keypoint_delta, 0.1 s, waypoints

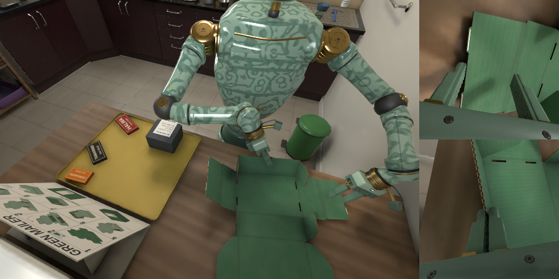R 237 626 410, 50 77 -41, -6 -43 -90, 3. L 474 666 291, -46 88 -5, -88 -46 9, 61. Base. Camera 702, 1 77 64, 100 -2 0

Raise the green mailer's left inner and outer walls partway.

R501517500499499496500503504 L486481501507505500500499501 B500501500
